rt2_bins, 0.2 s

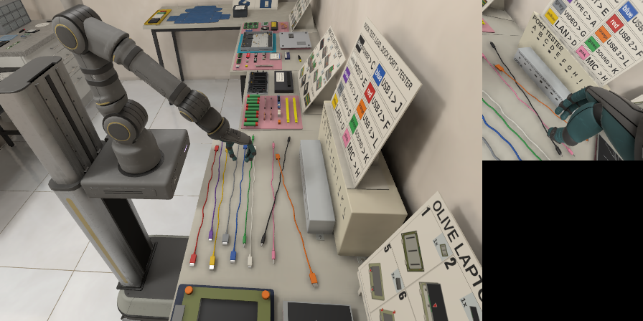R 396 -46 210, -1 2 -100, 100 6 -1, 23, tips 13 22 105, 20 57 106, 5 57 105. Base. Camera 474 -681 776, -9 74 -67, 100 7 -5

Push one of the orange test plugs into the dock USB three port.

0 137 160 109 128 129 129 184 128 128 128 128 128 128 128 128 128 128 128 128
